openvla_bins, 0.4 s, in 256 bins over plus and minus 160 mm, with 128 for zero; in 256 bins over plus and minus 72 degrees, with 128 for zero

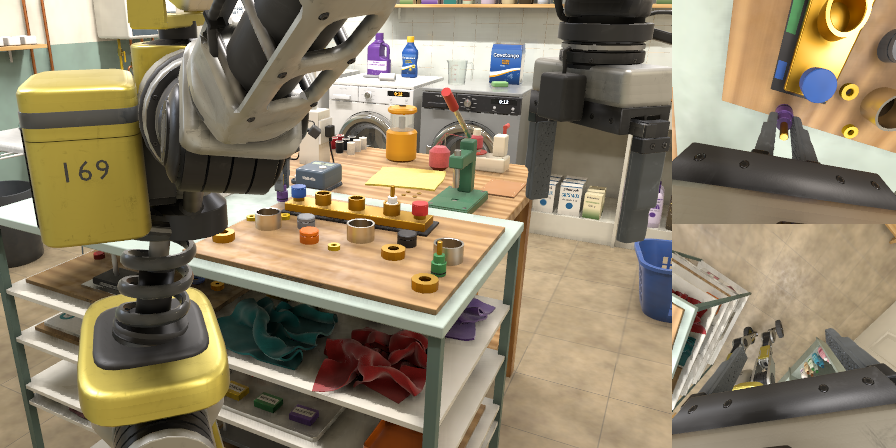R 214 -17 537, 0 94 34, 33 32 -89, 110. L -131 -96 1492, 0 94 34, -39 31 -87, 20. Base. Camera 482, 0 -94 -34

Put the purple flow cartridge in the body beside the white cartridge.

128 128 128 128 128 128 255 150 82 97 128 128 128 0 128 128 128
